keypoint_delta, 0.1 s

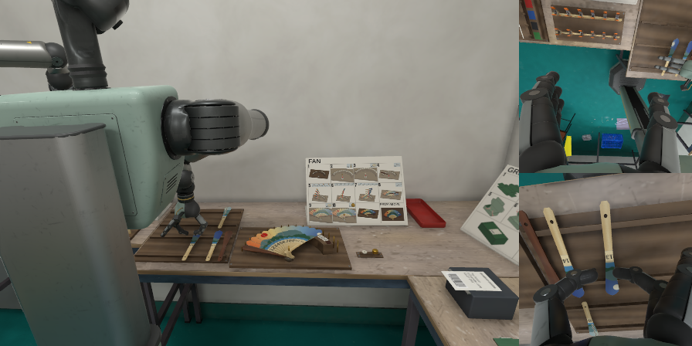R -290 573 951, -1 100 1, -99 -1 11, 19, tips 0 -20 129, 23 102 129, 0 17 131, -23 103 129. L -661 216 996, 0 100 -1, 100 0 -10, 126, tips 0 76 145, 23 -74 147, 0 -74 147, -23 -74 147. Base. Camera 632, -2 33 94, 100 5 0

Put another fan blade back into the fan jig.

R490531502504500500495499499t500500500i500500500m500500500r500499501 L501500500500500500499500500 B500500500
